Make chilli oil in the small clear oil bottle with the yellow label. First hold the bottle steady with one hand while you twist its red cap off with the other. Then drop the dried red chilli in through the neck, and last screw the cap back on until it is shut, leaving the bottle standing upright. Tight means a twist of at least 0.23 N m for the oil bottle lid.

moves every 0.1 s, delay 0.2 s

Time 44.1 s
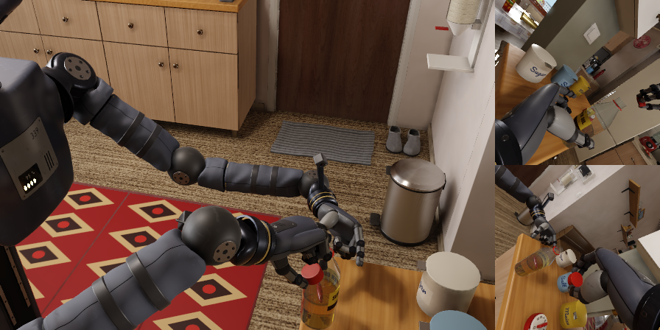C534 R523636384543590497563472572025t515526624i524565625m506567625r490543556l478542550e423623330 L542669427459507409409500542065t515508624i515399625m506456574r490460566l478461559e463666497

hold
L500500500i501499500m499500507r500500502
Lt500502500i503497500m498492528r500500518l501502509
Lt500503499i505496499m498465545r498486543l501496531
Lt500504499m498442540r497450551l496469547
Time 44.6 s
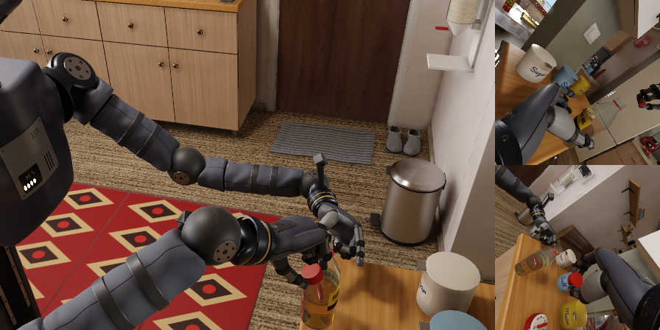C534 R523636384543590497563472572025t515526624i524565625m506567625r490543556l478542550e423623330 L542669427459507409409500542066t515508624i516398625m506457579r490460568l478461560e463666497

Li503498500m500449520r496436533l495435531
Lm501475503r500456510
Lm500490499r501481499l496471495
Lr501491499l498490495
R500500501t499511497i499494498m501496499 L499500499t500495501i500504501m500502500r500499499l499498499
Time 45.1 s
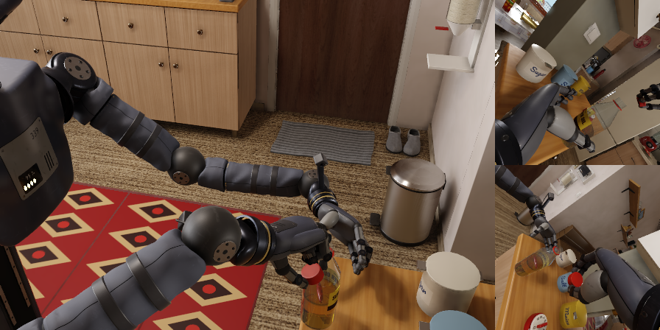C534 R523636384543590497563472572025t515526624i524565625m506567625r490543556l478542550e423623330 L542669427459507409409500542096t515512623i521394624m504398625r487400623l473402606e463666497

R501500504500500501500 L497500495t500494502i500507502
R502500508500499502500 L495501490t500497501i500503501m500503500
R504499514500498503500 L492502482
R505499519500497505500t502512497m499495498 L489503476
R506499524500496506500 L486503470
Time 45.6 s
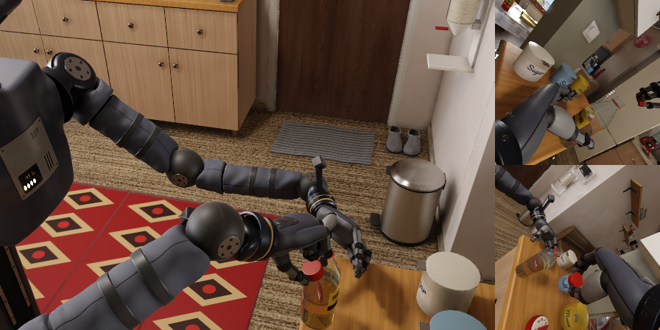C534 R524636387542591498563473572025t513526624i524565625m507567626r490543556l478542550e424623331 L541670424459507409409500542094t515508624i521399626m504398625r488398621l472399604e462667496

R508499526500495507500e520492520 L486502469t500496500i500505500m500505500r500505500l500502501
R510500527500494507500e523490524 L486502471
R511500526500494508500e523491527 L489502476t500496500m500505500r500505500
R511502525500495508500e522491528 L492501481t500496500i500503500m500505500r500505500
R511502522500496507500 L494501487t500495500i500504500m500505500r500505500
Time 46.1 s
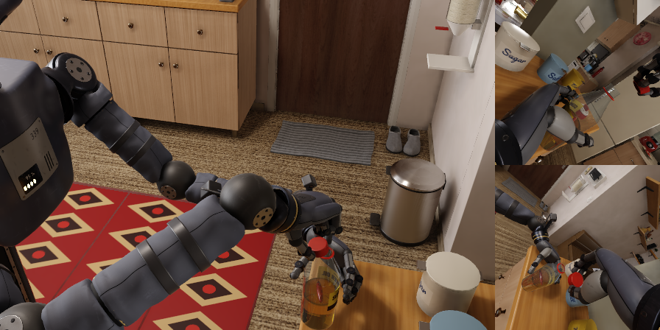C534 R528636400530595501559480578025t514526624i524565625m506567625r490543556l478542550e434619341 L534671409458507409409500542086t515504625i521404626m504403625r488403621l472400605e457671489

R508504517500496506500 L496500493t500496500i500504500m500505500r500505500
R506506511500497505500t502511497 L498500496t500496500i500504500m500505500r500505500l500497499
R504507506500499504500 Lt500496500i500504500m500505500r500505500
R502507502 Lt500496500i500504500m500505500r500505500
R500506500500500501500 Lt500496500i500504500m500505500r500505500
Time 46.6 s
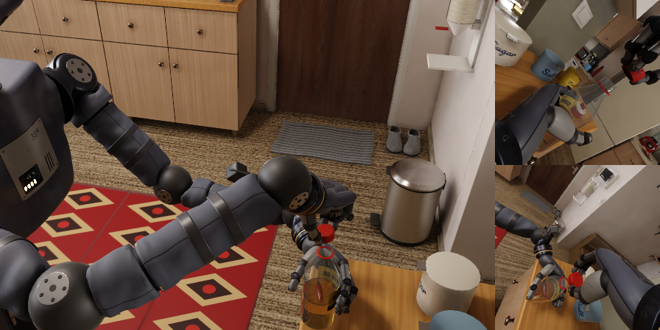C534 R532638410518598503556487582025t515526624i524565625m506567625r490543556l478542550e444616354 L532671403459507409409500542073t515498625i521409626m504411625r488411621l472399604e455672486

Lt500496500i500504500m500505500r500505500
R500501500 Lt500496500i500504500m500505500r500505500
Lt500496500i500504500m500505500r500505500
Lt500496500i500504500m500505500r500505500
R500500500500500501500 Lt500496500i500505500m500505500r500505500
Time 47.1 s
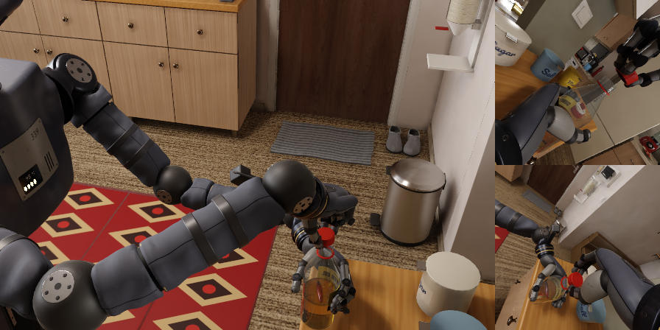C534 R533640410516599503556488582025t515526624i524565625m506567625r490543556l478542550e444617356 L531671403459507409409500542059t515492625i521416626m504419625r488419621l472399604e455672486

Lt500501500i500505500m500505500r500505500
Li500505500m500505500r500505500
Li500505500m500505500r500505500
Li500506500m500505500r500505500
Li500500499m500505500r500505500
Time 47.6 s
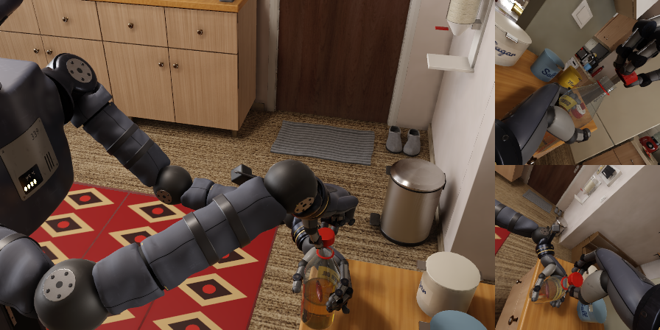C534 R533641410515599503556489582025t515526624i524565625m506567625r490543556l478542550e445617356 L532671403459507409409500542051t515491625i521423626m504427625r488427621l472399604e455672486

Lm500505500r499500500
Li500498500m500505500r500499500
Lm500505500
Lm500505500
Lt500489499i500505499m500502499r500501500l500501501
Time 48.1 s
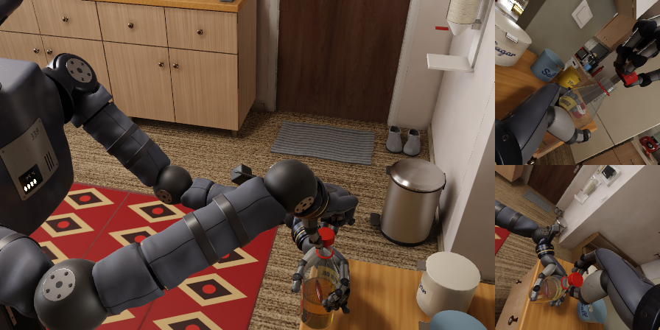C534 R533640410515599503556489582025t515526624i524565625m506567625r490543556l478542550e445617356 L531671403459507409409500542048t515492625i521424625m504434625r487429622l472399604e455672486

Lt501474497i500512498m500505498r500503499l500502501
Lt503461491i499519496m500510496r500505499
Lt503464490i499519495m500513495
Li499519496
Lt502471492i500519496m501513496r500504499
